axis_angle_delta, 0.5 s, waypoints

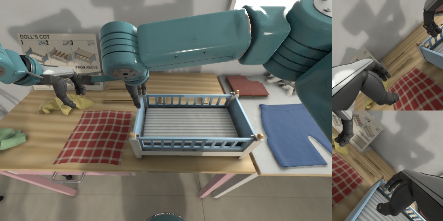R 487 86 1002, 0 1 -100, 100 1 0, 46, tips 15 16 124, 21 77 125, 5 78 125. L 487 291 1004, 1 0 -100, -100 -1 -1, 46, tips 15 -16 124, 21 -77 126, 4 -77 125. Base. Head 0 49. Camera 172 -1 1297, 66 0 -75, 0 -100 0

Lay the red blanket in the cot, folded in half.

right position: 0.0 0.1 0.0; rotation: -0.99 0.08 -0.12 0.1; gripper: 4.6; thumb: 0.0 0.0 0.1; index: 0.0 0.0 0.0; middle: 0.0 0.0 0.0
left position: 0.0 0.1 -0.1; rotation: -1.00 0.00 -0.10 0.1; gripper: 4.7; thumb: 0.0 0.0 0.0; index: 0.0 0.0 0.0; middle: 0.0 -0.1 0.0
base: 0.0 11.1 0.0
